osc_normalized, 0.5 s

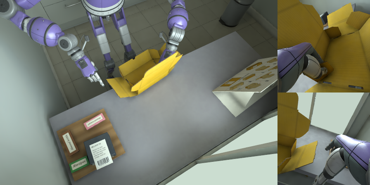R 432 -264 133, 19 29 -94, 98 -7 18, 71, tips 15 -12 123, 15 104 124, 6 43 74, -10 40 66. L 500 86 41, 5 -12 -99, -63 76 -12, 0, tips 14 -46 122, 16 -56 126, 6 -46 61, -10 -43 55. Base. Camera 920 -320 935, -35 22 -91, 48 88 3

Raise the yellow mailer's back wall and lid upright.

[0.000, 0.000, 0.000, 0.000, 0.000, 0.000, -0.49, 0.000, 0.000, 0.000, 0.000, 0.000, 0.000, 0.000, 0.000, 0.000, 0.000, 0.000, 0.000, -0.032, 0.005, -0.002, -0.006, -0.004, 0.041, 1.00, 0.000, 0.000, 0.000, 0.000, 0.000, 0.000, 0.000, 0.000, 0.000, 0.000, 0.000, 0.000, 0.000, 0.000, 0.000]
